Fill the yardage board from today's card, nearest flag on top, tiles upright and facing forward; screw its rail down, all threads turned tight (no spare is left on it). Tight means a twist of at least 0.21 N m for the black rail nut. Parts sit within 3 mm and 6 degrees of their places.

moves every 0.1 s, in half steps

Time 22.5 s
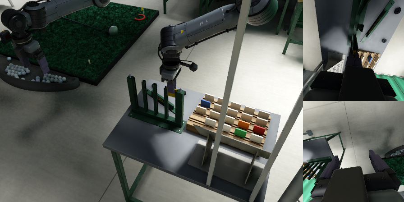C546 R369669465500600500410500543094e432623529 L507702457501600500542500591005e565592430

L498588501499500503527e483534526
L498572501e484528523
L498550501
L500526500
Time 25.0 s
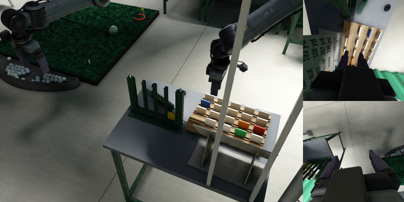C546 R369669465500600500410500543094e432623529 L555700452500600500544500590032e609577435

L585564491
L585564491
L585564491
L585562491e507514514
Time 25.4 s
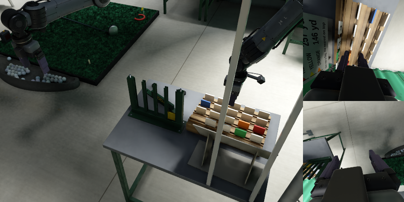C546 R369669465500600500410500543094e432623529 L574714450500600500545500589032e614579440

L585560491498502501500e509520521
L587558490e513524527
L594556493e508526526
L590548490500502500500
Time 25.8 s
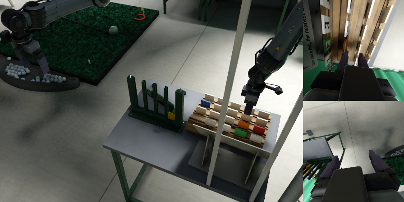C546 R369669465500600500410500543094e432622529 L594727448500600500546500589032e616584445

L584540489
L568528493
L544516497
L518508498
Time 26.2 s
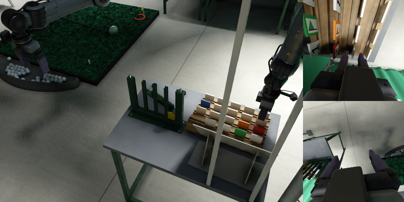C546 R369669465500600500410500543094e432622530 L609734446500600500547500589032e616588448

L504502499
hold
hold
hold
hold
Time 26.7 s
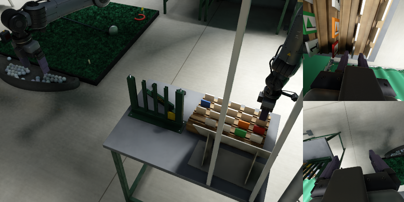C546 R369669465500600500410500543094e432622530 L609734446500600500547500589032e616589448

L501520497
L501540497500500500468
L497540499
L500528500
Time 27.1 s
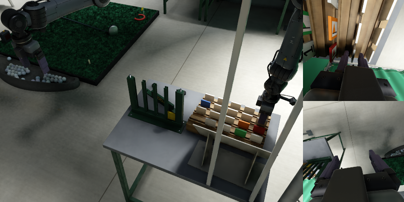C546 R369669465500600500410500543094e432622530 L609740446500600500547500588032e612595450

L502514499
hold
hold
hold
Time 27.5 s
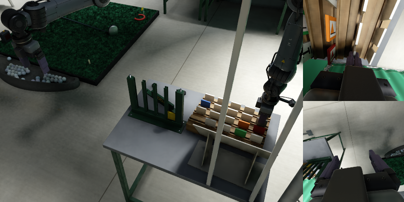C546 R369669465500600500410500543094e432622530 L609742446500600500546500589005e610597451

hold
hold
L500482500
L500462500
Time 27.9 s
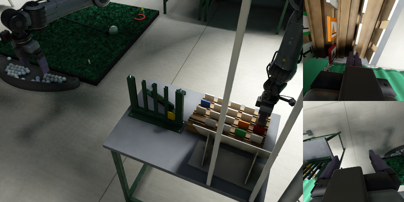C546 R369669465500600500410500543094e432622530 L609739446500600500547500588005e611595450

L497434499
L488414501e549420479
L473406503
L458406506
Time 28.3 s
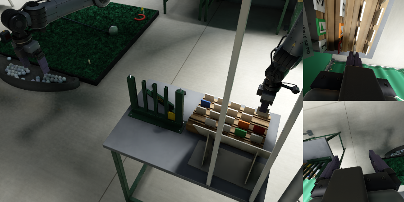C546 R369669465500600500410500543094e432622529 L605721446500600500546500589005e622579447

L445412508502498499500
L436418509
L425428510
L418434511
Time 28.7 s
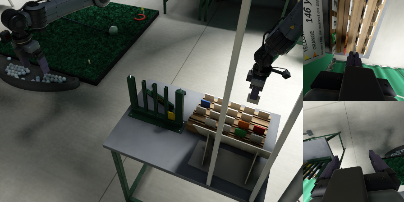C546 R369669465500600500410500543094e432622529 L590703448500600500546500589005e628568448

L412442513
L408448513500498500500e483498478
L404454514e469508468
L402460512e461516463
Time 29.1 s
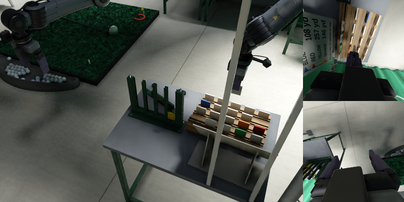C546 R369669465500600500410500543094e432622530 L570692451500600500545500589005e625567444

L402466515e450526461
L399468515500498500500e438530457
L399472515e424532455
L399478515e412536455
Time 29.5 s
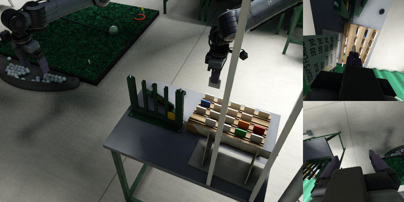C546 R369669465500600500410500543094e432622530 L548685454500600500544500590005e611573435

L397482516e403536459
L396484517e397536465
L395488515500498500500e393534473
L395494515e390532480
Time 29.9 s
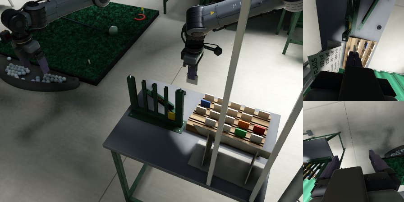C546 R369669465500600500410500543094e432622530 L525682458500600500543500590005e589581427

L395498515e388528488
L397504516e392526497
L400512516e399526507
L408518513500498500500e411524514
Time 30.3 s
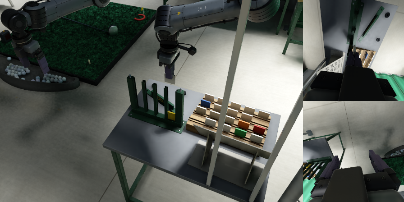C546 R369669465500600500410500543094e432622530 L503684461500600500543500590005e565587427

L432516510e435516515
L458512506e461510509
L482508502
hold
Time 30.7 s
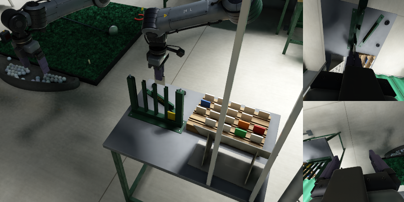C546 R369669465500600500410500543094e432623530 L495686463500600500542500591005e555590429

L500500500
hold
hold
L502506499
L502514499501500502500
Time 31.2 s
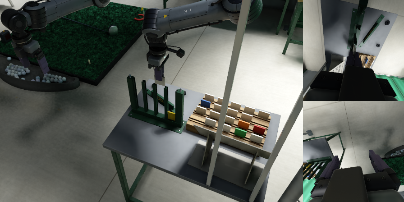C546 R369669465500600500410500543094e432623530 L495687462500600500543500591005e555590429

L500526500
L500538500
L498556501
L500572500
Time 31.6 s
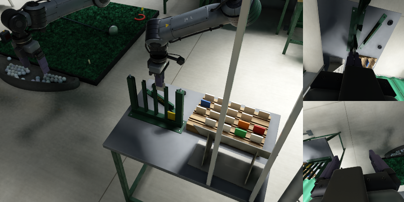C546 R369669465500600500410500543094e432623530 L495698462500600500542500591005e555594432

L500584500
L498588501500500500527e483530528
L500572500e482522524
L498548501
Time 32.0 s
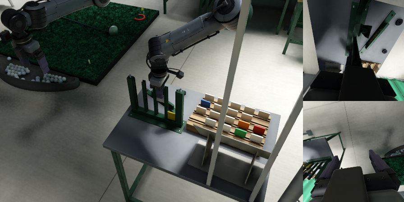C546 R369669465500600500410500543094e432622530 L495715462500600500542500591005e552600438

L500524500
hold
hold
hold
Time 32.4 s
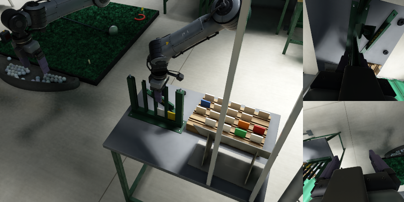C546 R369669465500600500410500543094e432622530 L495716462500600500542500591032e551602439

L500500500
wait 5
L501500502
hold
hold
hold
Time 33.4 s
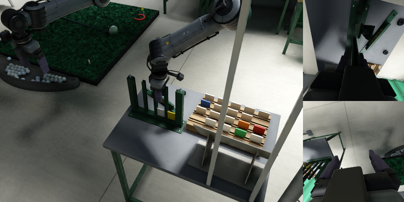C546 R369669465500600500410500543094e432622529 L495716463500600500542500591032e551602439

L500468500
L500432500
L498408497
L504398499e517460464
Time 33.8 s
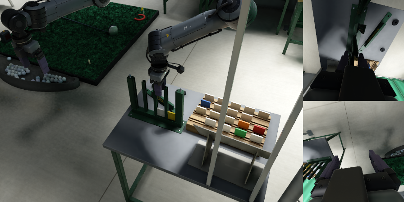C546 R369669465500600500410500543094e432622529 L495704463500600500542500591032e554597435

L536406500e538458463
L569426499500502500500e565462468
L597464500e588472480
L605498499
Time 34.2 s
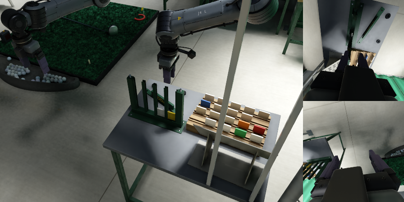C546 R369669465500600500410500543094e432622529 L508688462499600500543501590032e568589428

L607526501502502499500
L604546500
L597558500500502500500
L594564500e569496521
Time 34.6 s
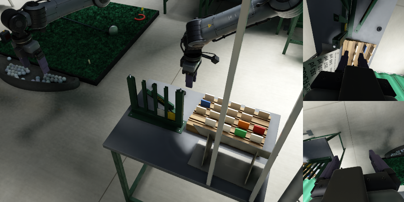C546 R369669465500600500410500543094e432623529 L530697462500600500544500590032e588588431

L590566498500502500500e557496520
L587568497e549500523
L588570499e541504525
L587570500500502500500e533508524
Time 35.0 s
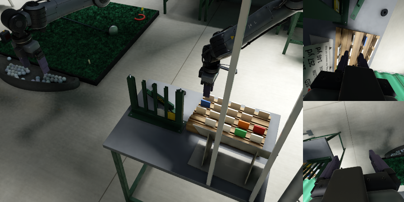C546 R369669465500600500410500543094e432622529 L550712462500600500545500589032e599588436

L587568500e527512523
L587568500e530518530
L588564499e532520537
L584558499498502501500
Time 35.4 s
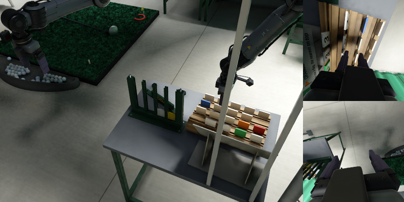C546 R369669465500600500410500543094e432623529 L569727462500600501546499589032e605592442

L564544498
L540528499
L519512499
hold
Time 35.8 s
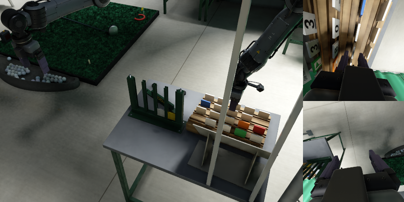C546 R369669465500600500410500543094e432623529 L579734462500600500547500588032e607594446

hold
hold
hold
L501520497
L501540497500500500468
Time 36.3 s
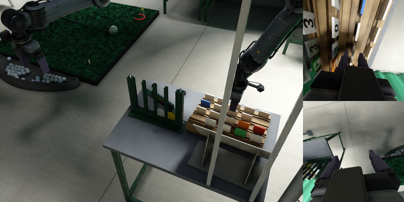C546 R369669465500600500410500543094e432623529 L580736461500600500547500588032e606596446

L498538501
L500526500
L501514497
L500504500
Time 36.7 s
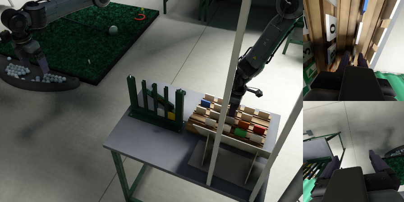C546 R369669465500600500410500543094e432623530 L580742461500600500547500588022e602600448

hold
hold
hold
hold
L500482500
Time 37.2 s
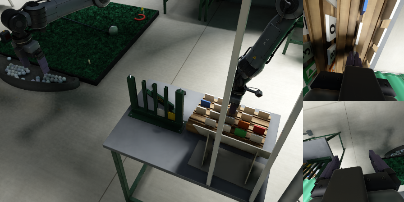C546 R369669465500600500410500543094e432623529 L580742461500600500547500588005e602600448

L500462500
L494436499e530452477
L481414501
L465406502
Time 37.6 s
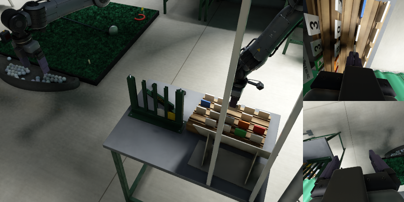C546 R369669465500600500410500543094e432622529 L578729461500600499547501588005e609591444

L450408505502498499500
L436414505
L426422504e496476479
L418430507e478488474
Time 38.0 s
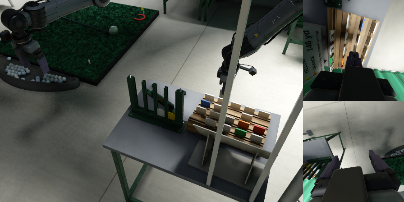C546 R369669465500600500410500543094e432622529 L565710462500600500546500589005e612582440

L412436506500498500500e465500473
L408442506e453510473
L406448507e439516471
L403452507e425520471
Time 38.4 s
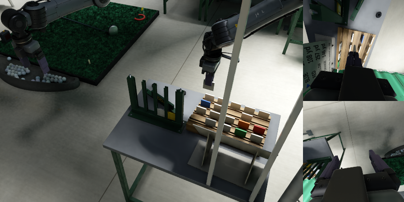C546 R369669465500600500410500543094e432622530 L545696464500600500545500589005e603584435

L401456506500498500500e415524473
L399462507e404524475
L397466508
L396472507
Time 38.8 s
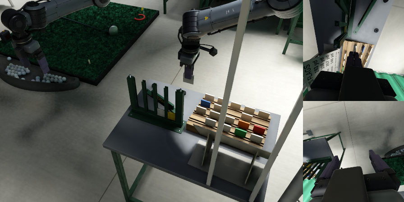C546 R369669465500600500410500543094e432623530 L523687465499600500544500590005e582588430

L396478507502498499500
L395482508
L393488509e390504504
L396500510e384488503
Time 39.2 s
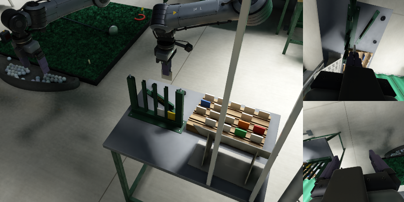C546 R369669465500600500410500543094e432622530 L500684467500600501543500590005e559591430

L403508507500498500500e397490511
L428512505e432500517
L456514503
L481510501498500501500
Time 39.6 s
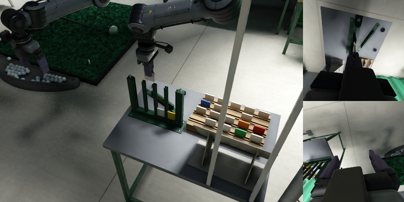C546 R369669465500600500410500543094e432622530 L484686468500600500542499591005e542591433

hold
hold
hold
hold
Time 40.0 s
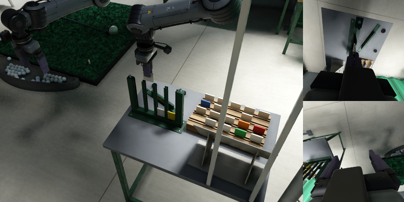C546 R369669465500600500410500543094e432622529 L483686468500600500543500590005e542591433

L500506500
L500514500
L500526500
L500538500
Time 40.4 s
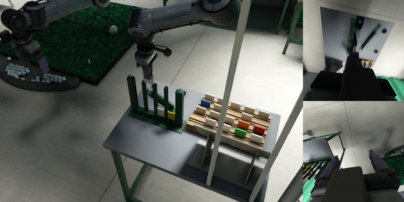C546 R369669465500600500410500543094e432622529 L483691468500600500543500590005e542592434

L500556500
L501572502
L499584503
L498586501501500502527
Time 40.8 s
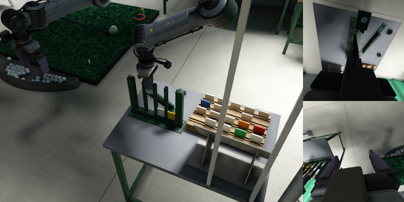C546 R369669465500600500410500543094e432623530 L483707468500600500543500590005e541598439

L498572501e487522528
L498550501
L500524500
L503508501
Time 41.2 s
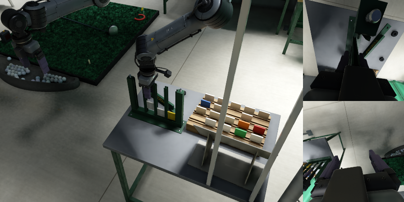C546 R369669465500600500410500543094e432622530 L483716469500600500543500590032e539602444

hold
hold
hold
hold
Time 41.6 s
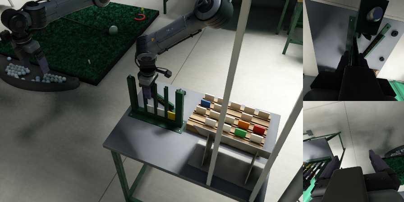C546 R369669465500600500410500543094e432622530 L483717468500600500543500590032e539602444

L500466500
L500432500
L499408498
L506400501e510462462
